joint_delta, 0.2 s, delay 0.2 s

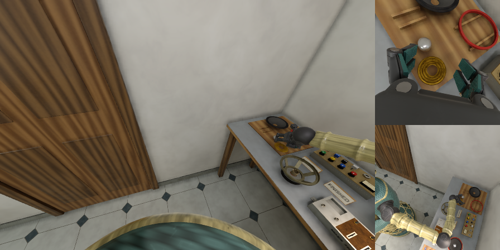R joints 112 64 48 108 49 52 81, 813 -465 63, 61 -20 -77, -31 -95 0, 93. Torso joints 610. Base. Camera 133 19 667, 74 18 -65, 24 -97 0

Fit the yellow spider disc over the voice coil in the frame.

R481493500493477491527501
